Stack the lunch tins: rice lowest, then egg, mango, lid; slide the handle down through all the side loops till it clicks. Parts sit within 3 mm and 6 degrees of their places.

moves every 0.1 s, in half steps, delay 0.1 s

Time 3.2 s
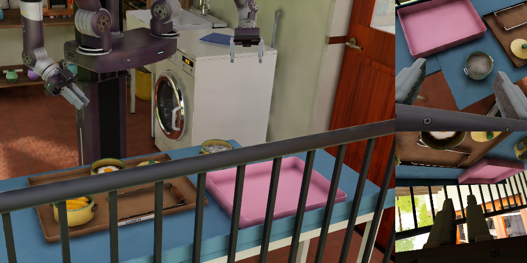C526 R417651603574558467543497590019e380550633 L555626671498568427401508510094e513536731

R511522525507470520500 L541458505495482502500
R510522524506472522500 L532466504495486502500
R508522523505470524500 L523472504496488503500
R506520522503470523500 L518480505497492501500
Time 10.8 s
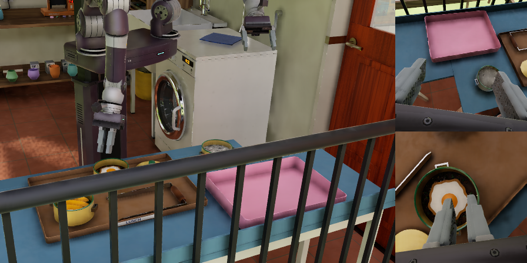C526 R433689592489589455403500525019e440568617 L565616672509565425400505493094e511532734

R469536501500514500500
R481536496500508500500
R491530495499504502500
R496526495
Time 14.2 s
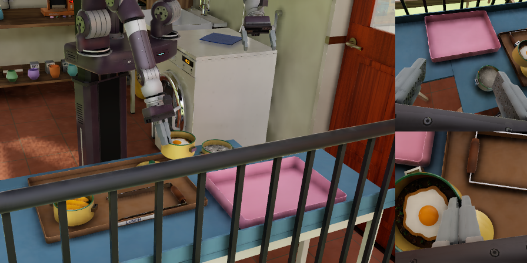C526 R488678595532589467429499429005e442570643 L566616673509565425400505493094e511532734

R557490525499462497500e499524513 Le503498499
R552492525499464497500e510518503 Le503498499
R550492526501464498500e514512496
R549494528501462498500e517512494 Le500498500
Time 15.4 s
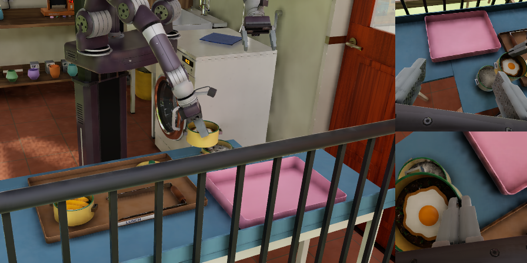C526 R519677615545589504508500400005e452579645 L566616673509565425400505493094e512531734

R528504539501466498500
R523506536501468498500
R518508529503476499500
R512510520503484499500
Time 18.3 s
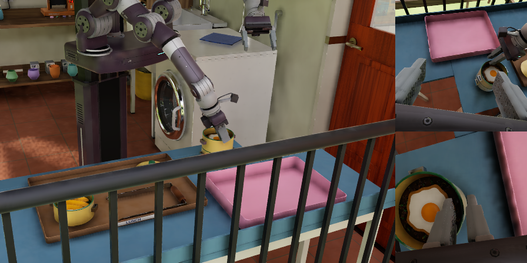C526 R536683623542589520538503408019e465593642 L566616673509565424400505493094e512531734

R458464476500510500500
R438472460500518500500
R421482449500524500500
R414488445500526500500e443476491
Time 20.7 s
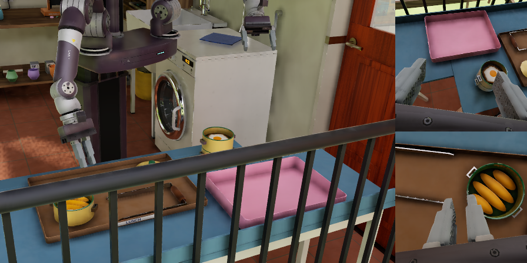C526 R427677550534587464425501434019e410578621 L565616672509565425400505493094e512531734

R415512443499528502500
R426514449499526502500
R444514461497522501500
R464514475497514501500
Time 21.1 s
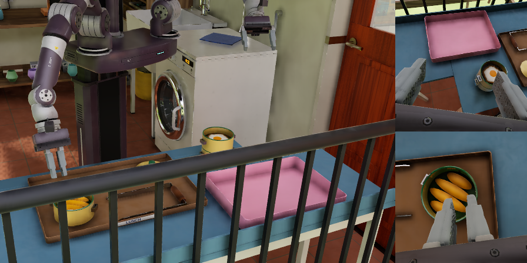C526 R410681538526587458414501450019e403583614 L565616672509565425400505493094e512531734

R483510486
R493504496499504502500
hold
R501498503
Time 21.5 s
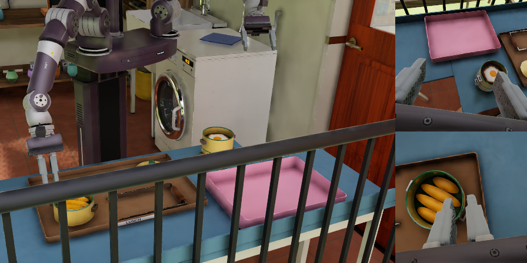C526 R406683535523587456411500454019e401586611 L565616672509565425400505493094e512531734

hold
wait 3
R500496504
hold
hold
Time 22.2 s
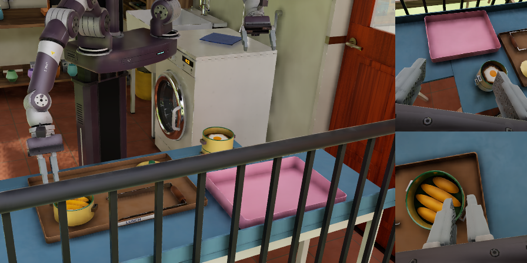C526 R407683535523587456411500454019e401586611 L565616672509565425400505493094e512531734

hold
R505514496
R509532489
R509544484498498499500
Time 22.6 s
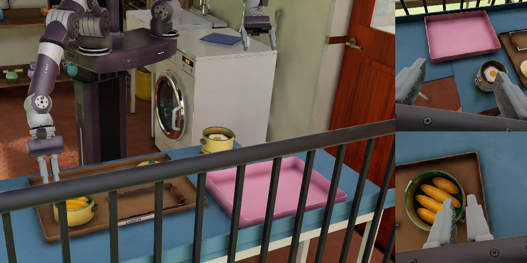C526 R407685534523587456411500454019e401587611 L565616672509565425400505493094e512531734

R509548484e503560490 Le499500502
R507542488
R504534493
R503526495
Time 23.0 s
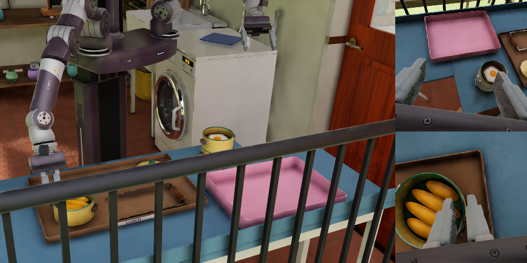C526 R409695531524587456412500453019e402599608 L565616672509565425400505493094e512531734

R504520497
R502510501
hold
R499496502500500500500
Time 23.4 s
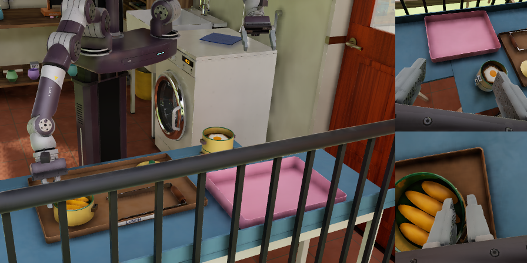C526 R410700530523586456411500453019e402604607 L565616672509565425400505493094e512531734

hold
R499498502500500500481
hold
hold
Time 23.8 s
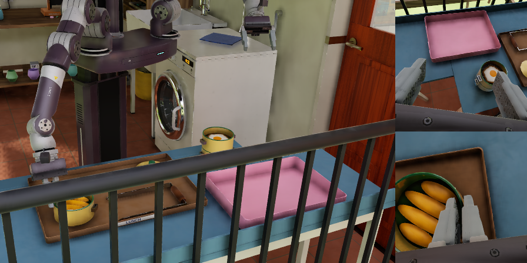C526 R409700530524587456411500453005e402604607 L565616672509565425400505493094e512531734

hold
R503486504
R506468506
R516446516500498500500
R533428535500494500500
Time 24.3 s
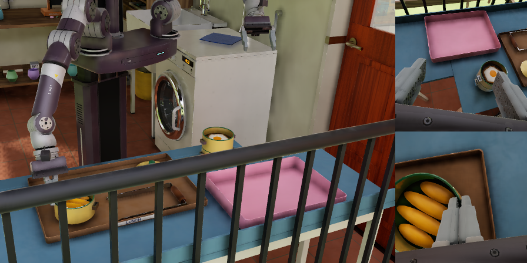C526 R410697530523587456411500454005e403601607 L565616672509565425400505493094e512531734

R550424549501490498500
R562434560501488498500
R571446565501488498500
R575454567501486498500
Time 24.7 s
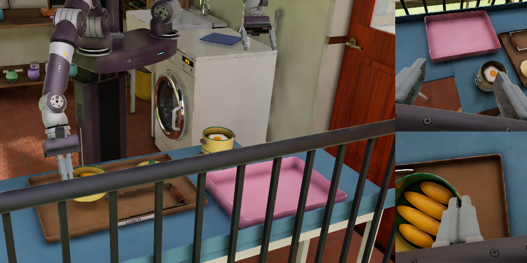C526 R420683540525587457415499448005e408584614 L565616672509565425400505493094e512531734

R577460571501486498500
R578466574501486498500
R578468574501484498500
R580470575502484497500
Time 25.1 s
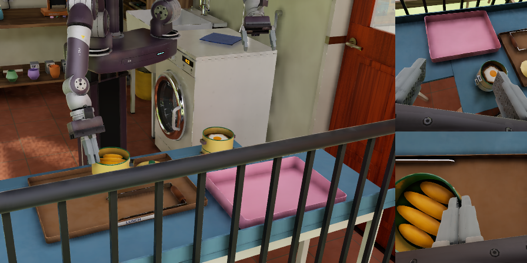C526 R437674554529586459420499440005e416574625 L565616672509565425400505493094e512531734

R580474575502486497500
R580478575503486499500
R580480575503484499500
R580482575501484498500e531476534 Le498500499
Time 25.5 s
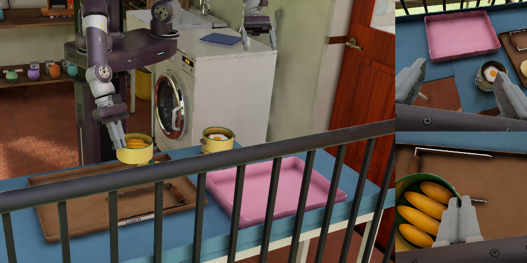C526 R454669570534587463427499432005e423567635 L565616672509565425400505493094e512531734

R581482576501484498500e531478531
R580484575501486498500e532480529 Le503500499
R580486575501486498500
R581486576501484498500
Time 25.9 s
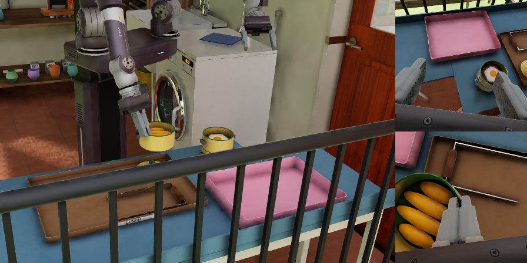C526 R472666586537587467435499424005e430562643 L566616672509565425400506493094e512531734

R580486575502484497500
R580490575504484497500
R580492575503484499500
R580494575501484498500
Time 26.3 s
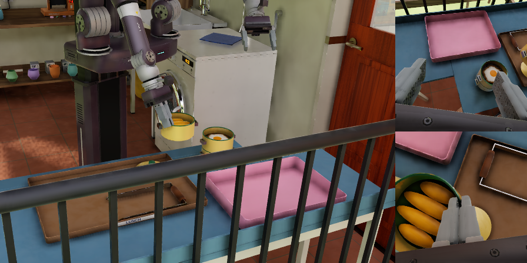C526 R490664602541587472444499417005e437559650 L566616673509565425400505493094e512531734

R580494577501484498500
R579496576501486498500
R574500572502486497500
R568504563504486497500
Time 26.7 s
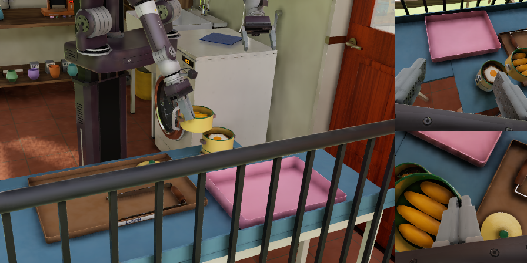C526 R507664619543587476453499412005e446559655 L566616673509565425400505493094e512531734

R552506550503490499500
R534508533501494498500
R519506520501496498500
hold
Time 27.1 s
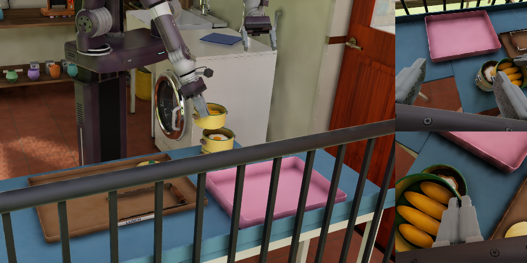C526 R519666630545587479460499408005e454561658 L566616673509565425400505493094e512531734

R499496502501498498500
hold
R497496501501500498500
R499496502
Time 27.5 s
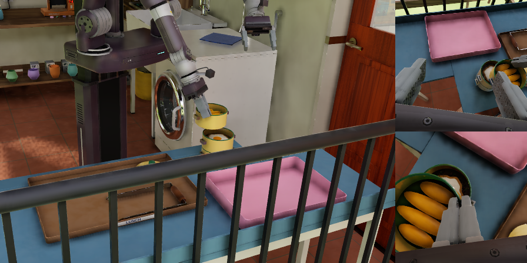C526 R520667631546587480461499408005e455561658 L566616673509565424400505493094e512531734

hold
R504500493
R517500478503502499500
R527504469504502497500
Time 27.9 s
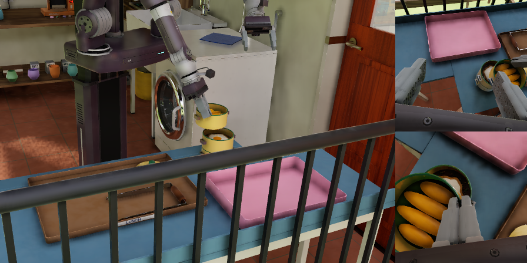C526 R521667630546587480461500408005e455562658 L566616673509565424400505493094e512531734

R530510467
R522514473
R509516489
R499514497
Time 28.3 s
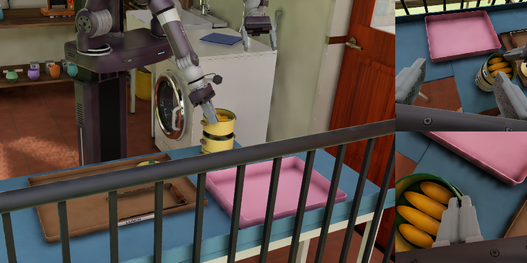C526 R527670623546587481460501408005e462565652 L566616672509565425400505493094e512531734

R497514501
R497510501
hold
R496498503
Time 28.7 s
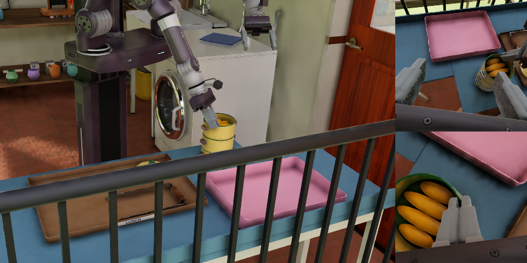C526 R527673623546587481460501408005e462569652 L566616673509565424400505493094e512531734

hold
hold
hold
hold
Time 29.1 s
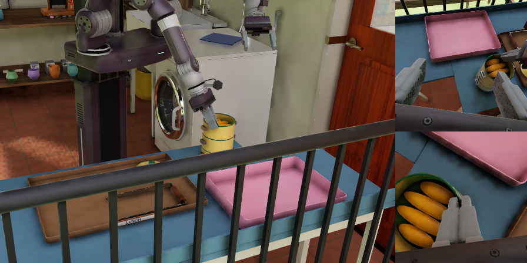C526 R527674623546587481460501408005e462569652 L566616673509565424400505493094e512531734

R497496498
hold
hold
hold
R497498501500502500514
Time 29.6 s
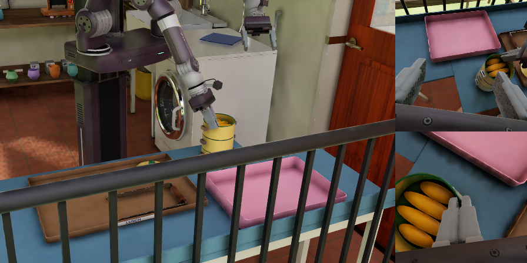C526 R527673623546587481460501408005e462569652 L566616673509565424400505493094e512531734

hold
R496500503501500498500
hold
R495490502
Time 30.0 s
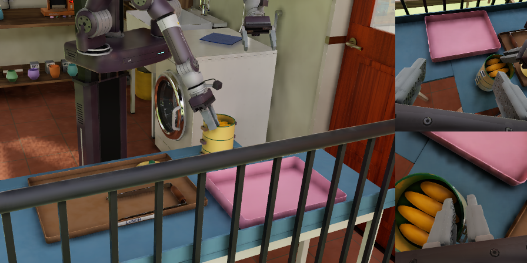C526 R527674623547586481460501409019e462569652 L566616673509565424400505493094e512531734

R488474505
R481456505500502500525
R471446507500504500500
R457450503499510502500
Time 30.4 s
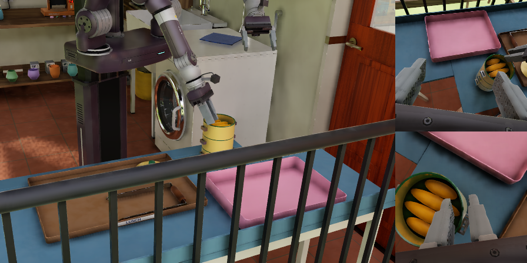C526 R524667623547586480459501409039e459564653 L566616673509565424400505493094e512531734

R441468499501522503500
R431488493501530503500
R425506490501534503500
R426516488501536503500
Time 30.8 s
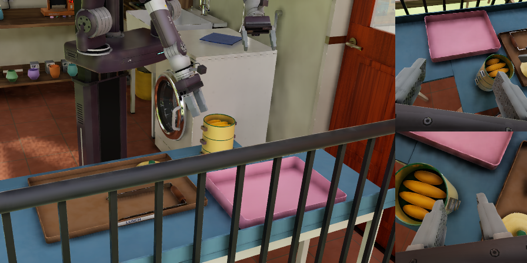C526 R512661623542587473444501417044e451556657 L566616673509565424400505493094e512531734

R429522487501538503500
R429528487501538503500
R429534487501536503500
R430536486501536503500e488522500
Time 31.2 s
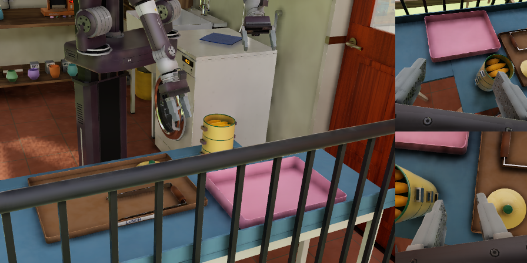C526 R496667620532588463423501436044e444559659 L566616673509565424400505493094e512531734

R433538485501536503500e499518493
R434542486501536503500e505520487
R435546484500536500500e506524485
R439546486500532500500e507530483 Le497500501
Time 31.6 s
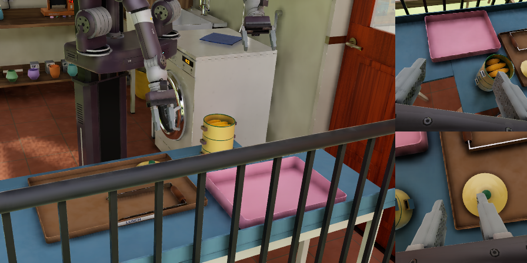C526 R482676616519588458409501460044e443564658 L566616673509565425400505493094e512532734

R445546487501530503500e511532481 Le500498500
R460542489499522502500e516528479
R477534492500514500500e514526483 Le500498500
R490520494e510514487
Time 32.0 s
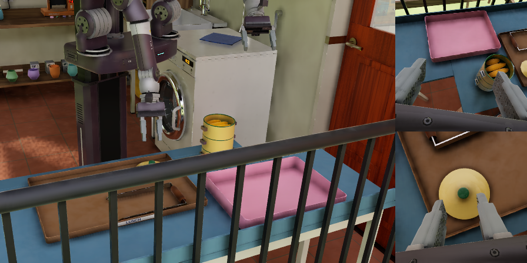C526 R472686613510589455402500478044e445570654 L566616673509565425400505493094e512532734

R494508499e504504493
Re501500498
hold
hold
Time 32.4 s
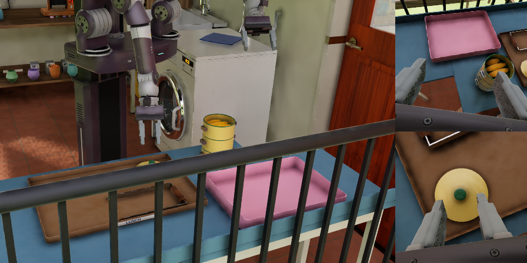C526 R471688613509589455402500480044e446572653 L566616673509565424400505493094e512531734

R503516495
R506534490
R506546485e525540475
R504552484e530546471 Le500498500
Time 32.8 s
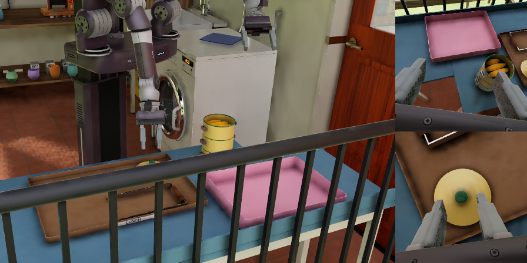C526 R472694611509589455402500480044e447576651 L566616673509565425400505493094e512531734

R503548486e524542477
R502536492e516534484 Le500500500
R500528496e513528489
R498520495
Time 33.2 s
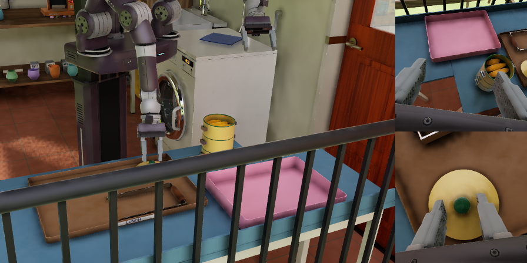C526 R473704608509589455402500480044e453585646 L566616672509565425400505493094e512531734

R497512496
hold
hold
hold
R499498502500500500460
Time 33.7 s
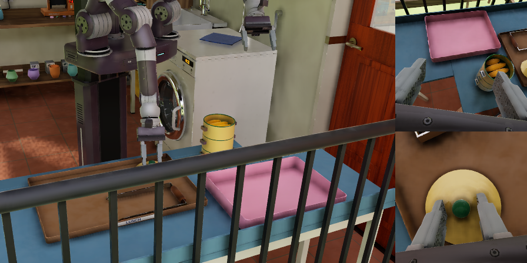C526 R473706607509589455402500480044e454588645 L566616673509565425400505493094e511532734

R499498502500500500460
R499498502500500500461
hold
R498496499
R498478499
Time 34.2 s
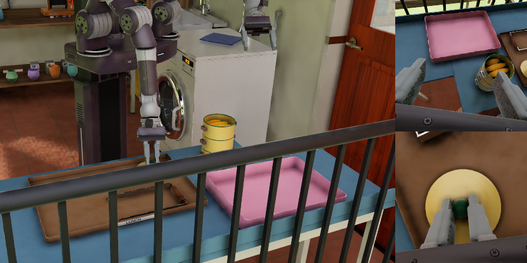C526 R473706608509589455402500480022e454588645 L566616673509565425400505493094e511532734

R502452501
R504426505500498500500
R509406505500496500500
R516396509500494500500
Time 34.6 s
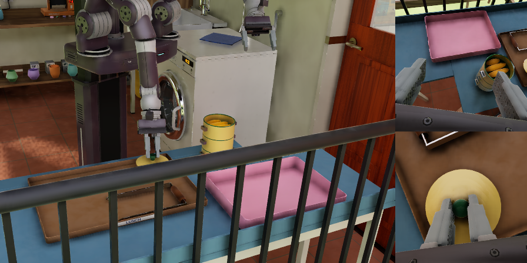C526 R474696608510589455402500479022e452579646 L566616672509565425400505493094e511532734

R525394512500490500500
R538398519499484502500
R551404524499480502500
R565418532502474501500
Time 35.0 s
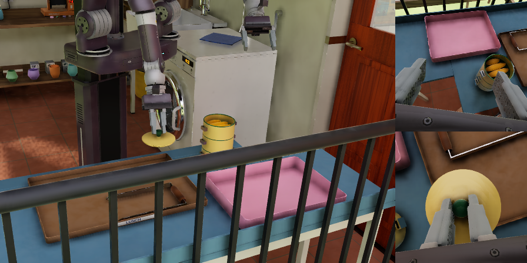C526 R480674611514589456404500471022e450558651 L566616673509565425400505493094e512532734

R577432539502468501500
R586448544500464500500
R591464547500462500500
R593480548500462500500
